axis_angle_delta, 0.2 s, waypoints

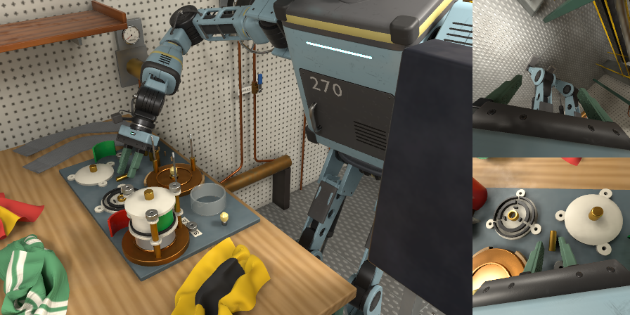R 482 -435 832, 59 12 -80, 20 -98 0, 30. L 153 221 708, 8 -29 -95, 37 -88 30, 110. Base. Camera 976 542 1487, -59 -63 -51, -72 69 -3

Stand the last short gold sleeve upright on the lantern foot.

right position: 0.0 0.0 -0.4; rotation: 0.16 0.25 -0.95 0.2
left position: 0.0 0.1 0.1
base: 0.0 0.0 0.0
